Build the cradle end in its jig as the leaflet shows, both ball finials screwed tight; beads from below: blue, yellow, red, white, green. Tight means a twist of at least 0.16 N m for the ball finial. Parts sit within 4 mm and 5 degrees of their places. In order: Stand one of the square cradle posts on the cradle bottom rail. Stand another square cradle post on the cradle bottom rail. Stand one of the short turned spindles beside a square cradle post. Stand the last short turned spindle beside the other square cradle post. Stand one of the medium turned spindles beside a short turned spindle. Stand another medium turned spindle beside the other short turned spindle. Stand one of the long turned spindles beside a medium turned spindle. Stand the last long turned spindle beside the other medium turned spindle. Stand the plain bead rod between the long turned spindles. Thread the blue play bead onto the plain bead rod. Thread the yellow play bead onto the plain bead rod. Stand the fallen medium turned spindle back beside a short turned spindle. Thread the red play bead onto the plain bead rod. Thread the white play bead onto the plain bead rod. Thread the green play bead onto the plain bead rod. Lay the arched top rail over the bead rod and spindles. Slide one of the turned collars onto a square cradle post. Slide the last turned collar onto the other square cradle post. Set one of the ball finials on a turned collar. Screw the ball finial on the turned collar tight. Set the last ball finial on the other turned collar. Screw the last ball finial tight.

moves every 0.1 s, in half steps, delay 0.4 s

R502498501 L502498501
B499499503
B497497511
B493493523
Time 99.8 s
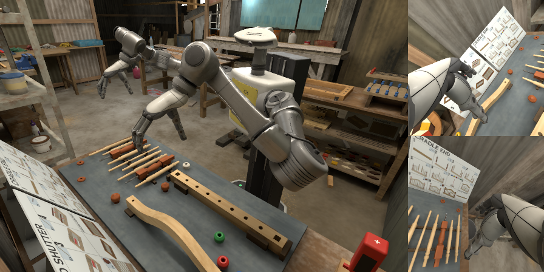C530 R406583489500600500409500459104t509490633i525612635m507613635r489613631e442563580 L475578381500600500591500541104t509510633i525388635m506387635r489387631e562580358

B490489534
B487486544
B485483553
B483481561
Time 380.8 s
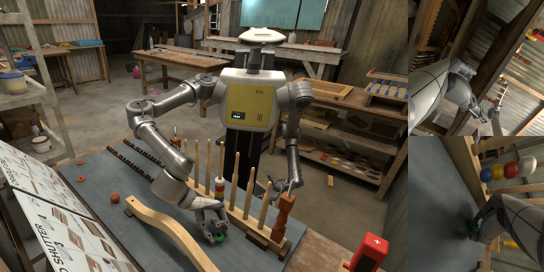C530 R516653361535576446583500555016t515528634i516573636m507547580r489543571e442589446 L586691461439423480538450578104t509510633i525388635m506387635r489387631e642663557

R502482501t501512497m500500497r500500497
R499468502500502500500t501512497m500500497r500500497
R498454503500506500500t501512497i501488497m500500497r500501497
R494434506500514500500t501512497m500500497r500501497e480450513
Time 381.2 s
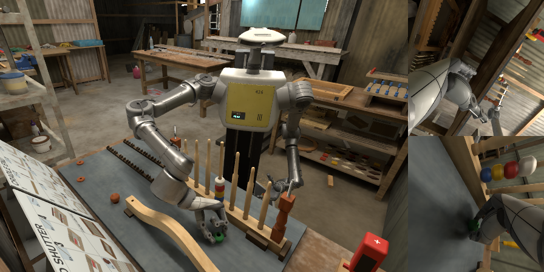C530 R517652361535576446583500555014t515529634i517572635m507547576r489543567e442589446 L586691461439423480538450578104t509510633i525388635m506387635r489387631e642663557

R489418507500522500500t501512497m500500497e476430520
R485406509500530500500t501512497m500500497r500501498e472418530
R482398510500536500500t501512497m500501498e475406536
R482392510500538500500t501512497m500501498r500501499
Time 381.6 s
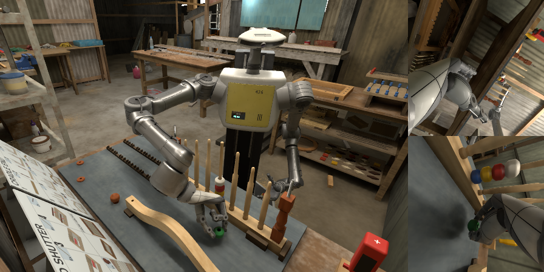C530 R516643361532576444586500551014t515529634i517572635m507547572r489544563e440582448 L586691460439423480538450577104t509510633i525388635m506387635r489387631e642662557

R482394510500538500500t501512497m500501499r500502499
R480396509500538500500t501512497m500501499e502388542
R481398507500538500500t501512497
R484404507500538500500t501512497
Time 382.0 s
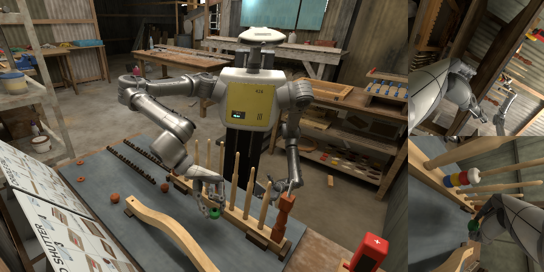C530 R511621363517577438596501527015t515529634i517572635m507548568r489545561e434561456 L586691461439423480538450578104t509510633i525388635m506387635r489387631e642662556

R487416506500538500500t501512497e539386539
R487428506500540500500t501512497e550390536
R491440506500540500500t501512497e533428530
R493452507500538500500t501512497e512472519
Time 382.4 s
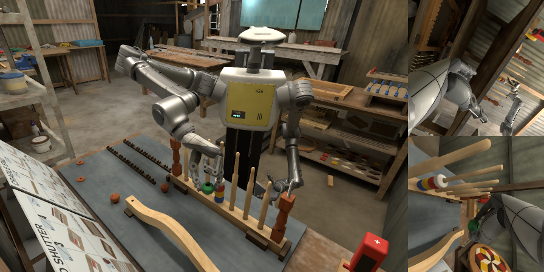C530 R506599364498577436600501498015t515529634i517572635m507549567r489547560e436537466 L586691461439423480538450578104t509510633i525388635m506387635r489387631e642662556

R491460504500538500500t501512497e499494509
R487464501498536499500t501512497e498500503
R487466501498532499500t500512497
R482478505497522501500t500512497
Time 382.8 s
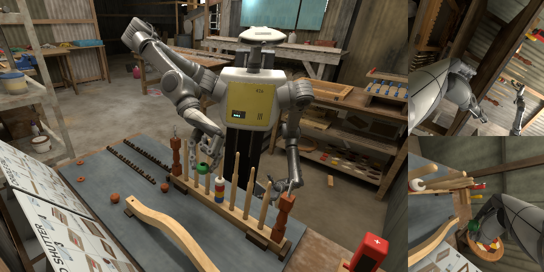C530 R503586365480577439595501469015t515529634i517572635m507549567r489547560e443521472 L586691461439423480538450578104t509510633i525388635m506387635r489387631e642662556

R479490508499512502500t500512497
R479498508t500512497
R487502506500502500500t500512497
R493502503t500512497
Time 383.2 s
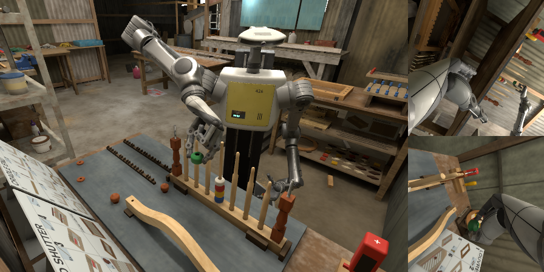C530 R499580366466576445586500448015t515529634i517572635m507549567r489547560e443520474 L586691461439423480538450578104t509510633i525388635m506387635r489387631e642662556

Rt500512497
Rt500512497
Rt500512497
Rt500512497 B499500500
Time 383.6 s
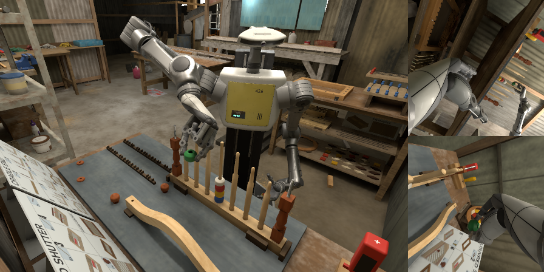C530 R496580366465576446584500446015t515529634i517572635m507549567r489547560e441521476 L586691461439423480538450578104t509510633i525388635m506387635r489387631e642662556

Rt500512497 B492505500
Rt500512497 B480512500
Rt500512497 B467520500
Rt500512497 B458525500
Rt500512497 B455528500
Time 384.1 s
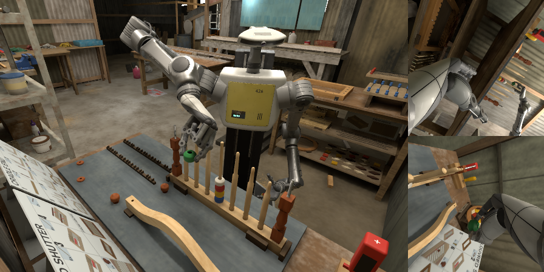C530 R496581367465576446584500446015t515529634i517572635m507549567r489547560e442521477 L586691461439423480538450577104t509510633i525388635m506387635r489387631e643662557

Rt500512497 B457526500
R498504496t500512497 B463522500
Rt500512497 B474515501
Rt500512497 B488507501
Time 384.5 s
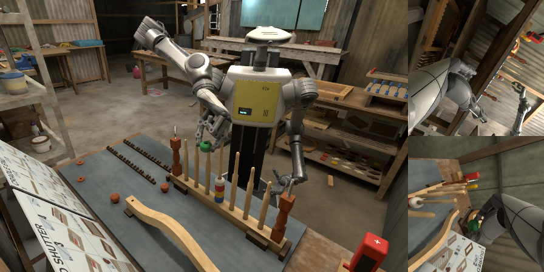C530 R510579383465576445584500446015t515529634i517572635m507549567r489547560e455521491 L600691477439423481538450578104t509510633i525388635m506387635r489387631e656662572

Rt500512497
Rt500512497
Rt500512497
Rt500512497
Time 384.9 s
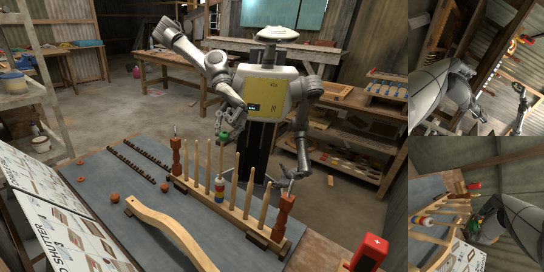C530 R521579393465576445584501446015t515529634i517572635m507549567r489547560e465521501 L610691487439423481538450578104t509510633i525388635m506387635r489387631e665662582

Rt500512497
Rt500512497
Rt500512497
Rt500512497
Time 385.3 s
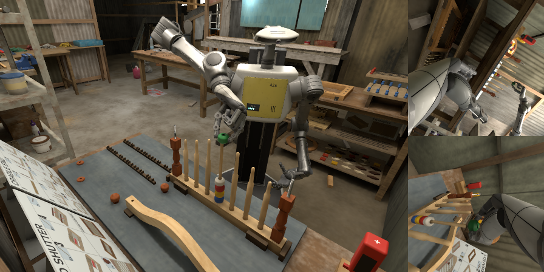C530 R519580392465576446584500446015t515529634i517572635m507549567r489547560e464521501 L609691486439423480538450578104t509510633i525388635m506387635r489387631e665662582

Rt500512497
Rt500512497
Rt500512497
Rt500512497
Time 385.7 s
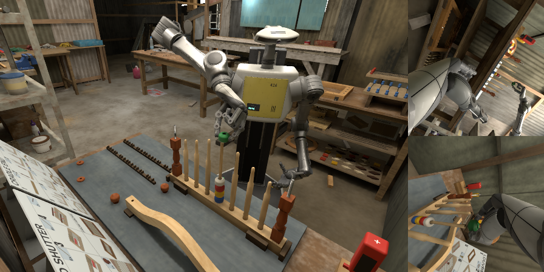C530 R519580392465576446584500446015t515529634i517572635m507549567r489547560e464521501 L609691486439423480538450578104t509510633i525388635m506387635r489387631e665662582

Rt500512497
Rt500512497
Rt500511498
R500498504t500509498i501491498
R499500506t500507499i501492499
R497504508t500507499i501493499
R496506510t500506499i501494499m500500501r500499501
R497512508t500506499m500499502
R500520504t499505499i500495499r500499502
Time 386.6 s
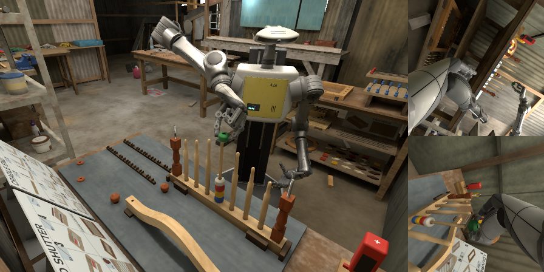C530 R519580392465576446584500446016t515529634i516572635m507549567r489547560e464521501 L609691486439423480538450578104t509510633i525388635m506387635r489387631e665662582

R501526503495500504500t499505499m500499502
R501528503489500507500t499505499
R502528504481500512500t500505499m500500502r500500501
R504528505473500516500t500505499
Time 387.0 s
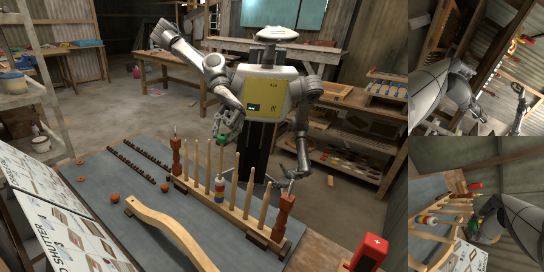C530 R518583393465576446584500446016t515528634i517572636m507548569r489546561e462523501 L609691486439423480538450578104t509510633i525388635m506387635r489387631e665662582

R504530505472500518500t500505499r500499501
R502534504473498516500t499505499m500500501
R503546502481498512500t499505499r500500501
R503562502t499505499e494550475
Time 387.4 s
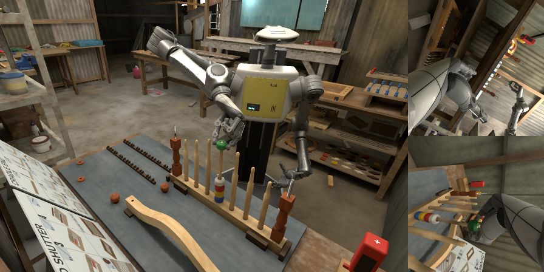C530 R518589393458565436584501446016t515528634i516572636m507547571r489546563e457533498 L609691486439423480538450578104t509510633i525388635m506387635r489387631e665662582

R504572500500500500500t499505499e497546475
R503576499505500496500t499505499e499546476
R500568500505500496500t499505499
R500552500504500498500t499505499
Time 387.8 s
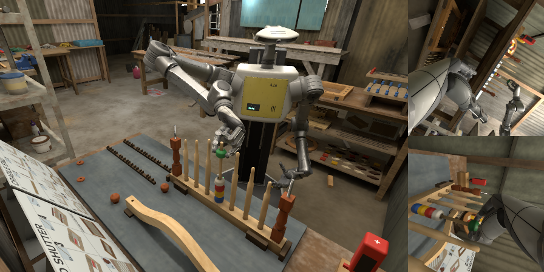C530 R519599393454552428584501446016t515528634i516572636m507547572r489545564e454545493 L609691486439423480538450578104t509510633i525388635m506387635r489387631e665662582

R502532501t499505499
R503518502t499504499i501496499
R501506503t499502500i500498500
Rt500499500i499500500
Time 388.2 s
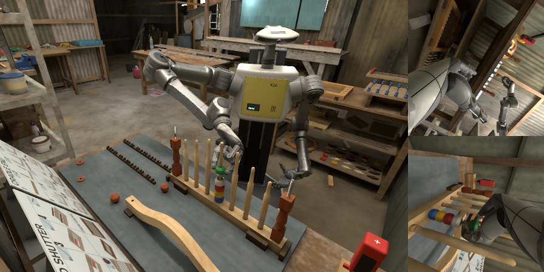C530 R519614393455555430584500446016t515528634i516572636m507547572r489545564e454554489 L609691486439423480538450578104t509510633i525388635m506387635r489387631e665662582

Ri500501500
Rt500499500
Rt500499500i500501500
Rt500498500i500502500
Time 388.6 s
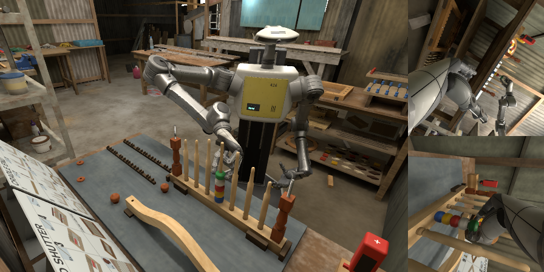C530 R519617393455556430584500446017t515528634i516573636m507547572r489545564e453556488 L609691486439423480538450578104t509510633i525388635m506387635r489387631e665662582

Rt500497500i500504500
Rm500500502r500499503
Rm500499505r500499505
Rm500500506r500499505
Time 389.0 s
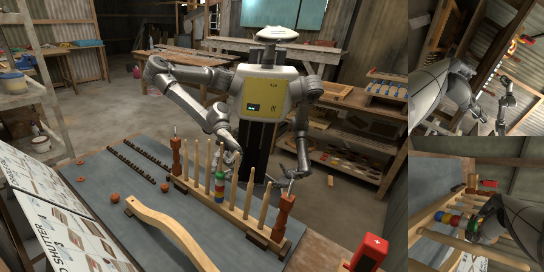C530 R519617393455556430584500446019t515526634i516575636m507547572r489545564e453556488 L609691486439423480538450578104t509510633i525388635m506387635r489387631e665662582

Rm500500505r500499504
Ri500499500
Rm500500502
Rr500500501
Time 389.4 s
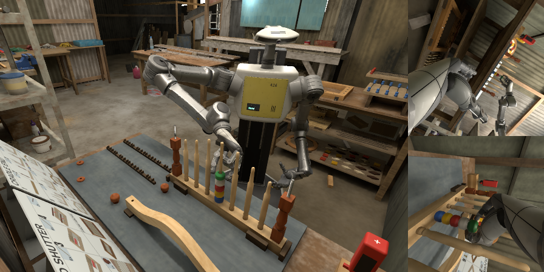C530 R519617393455556430584500446022t514524634i516578636m507547577r489544569e453556488 L609691486439423480538450578104t509510633i525388635m506387635r489387631e665662582

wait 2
R502498504
R505498508
R507496511
R513492520
R520488532
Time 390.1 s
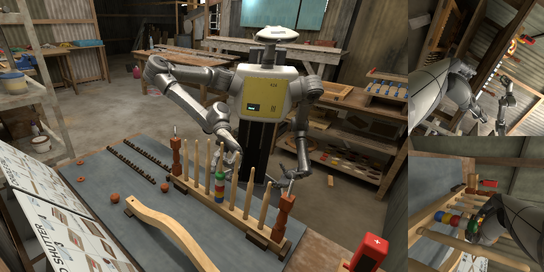C530 R519617393455556430584500446022t514524634i516577636m507547580r489543571e453556488 L609691486439423480538450578104t509510633i525388635m506387635r489387631e665662582

R524480536501502498500t500497500i500503500
R526470538502506497500t500496500i500504500e509470501
R520454524503512492500e520458498
R513440506506520487500
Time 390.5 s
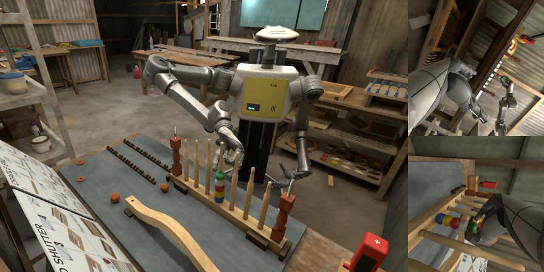C530 R522616397455556430584500446022t514524634i516577636m507547580r489543571e453555489 L609691486439423480538450578104t509510633i525388635m506387635r489387631e665662582

R505428492506526483500
R501420484507530481500
R499418483507530481500
R499420483507530481500e531446503
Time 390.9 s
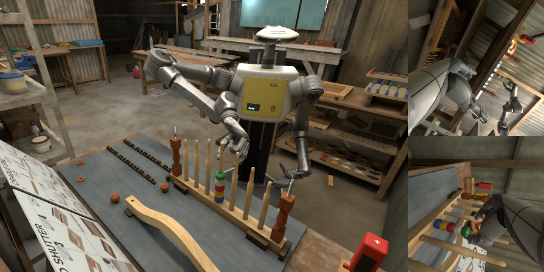C530 R526606402453560436579496439028t514520634i516581636m507547580r489543571e456547489 L609691486439423480538450578104t509510633i525388635m506387635r489387631e665662582

R495428482506530483500e532450501
R493434481504530482500
R486450482506532480500
R480464483507532481500
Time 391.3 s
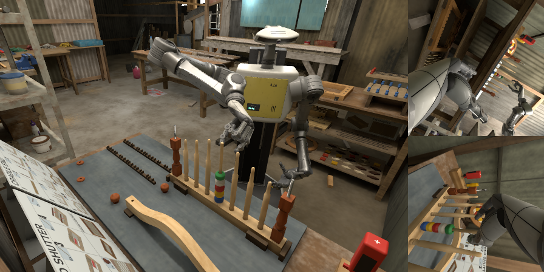C530 R525590399450571451562490422028t514520634i516581636m507547580r489543571e462536490 L609691486439423480538450578104t509510633i525388635m506387635r489387631e665662582

R476478482506530483500
R471488482504530482500
R468492483504530482500
R467494482507530481500
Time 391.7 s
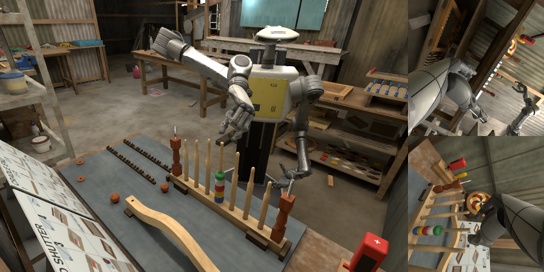C530 R522580395451581467540487409028t514520634i516581636m507547580r489543571e467529490 L609691486439423480538450578104t509510633i525388635m506387635r489387631e665662582

R468496483507530481500e513496491
R468496483506530483500
R468494483506530483500
R467496484504530482500
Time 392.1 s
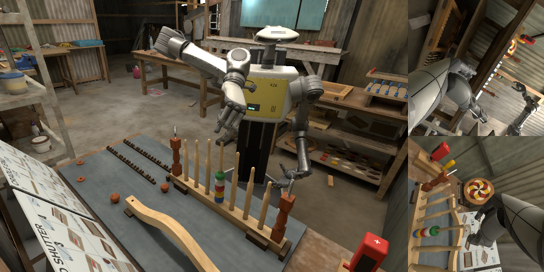C530 R515578391458589482516488402028t514520634i516581636m507547580r489543571e468529488 L609691486439423480538450578104t509510633i525388635m506387635r489387631e665662582

R467496484504530482500
R466494483506530483500
R468494483507530481500
R467496484507532481500
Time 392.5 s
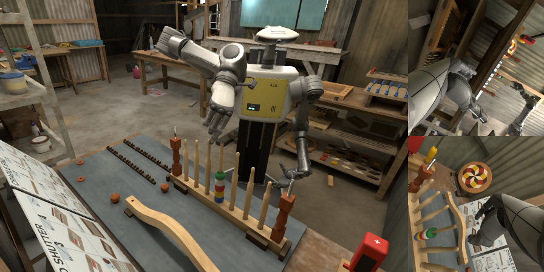C530 R509578388469595495491492401028t514520634i516581636m507547580r489543571e470529486 L609691486439423480538450578104t509510633i525388635m506387635r489387631e665662582

R466498483506532483500
R467496484506530483500e514504485
R466494486504530482500e514504485
R466494486504530482500e516508482
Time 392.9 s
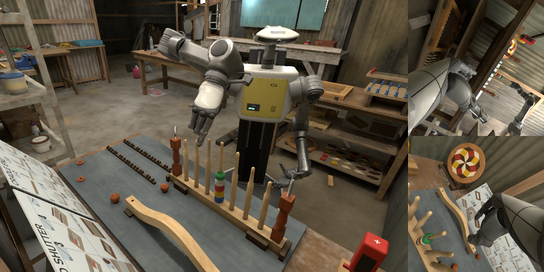C530 R502578384484598506467501405028t514520634i516581636m507547580r489543571e473531483 L609691486439423480538450578104t509510633i525388635m506387635r489387631e665662582

R467498484506528483500e517512480
R469498485506528483500
R476498490506522487500
R484496495503514492500
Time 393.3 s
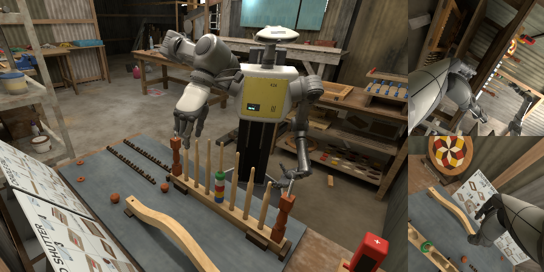C530 R495577381500599513447511416028t514520634i516581636m507547580r489543571e475532480 L609691486439423480538450578104t509510633i525388635m506387635r489387631e665662582

R493496500499508497500
hold
hold
hold
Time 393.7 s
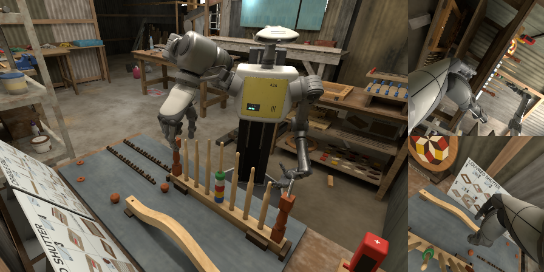C530 R490577378513598516436521426028t514520634i516581636m507547580r489543571e478534476 L609691486439423480538450578104t509510633i525388635m506387635r489387631e665662582

R502498501 B502500500
B511500500
B525500500
B538501500
B545501500
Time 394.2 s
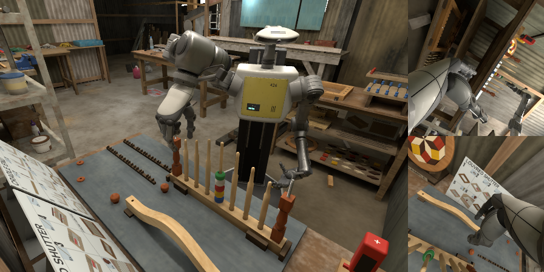C530 R489577378514598515435521427028t514520634i516581636m507547580r489543571e478534476 L609691486439423480538450578104t509510633i525388635m506387635r489387631e665662582

B545501500
B537500500
B523500500
hold
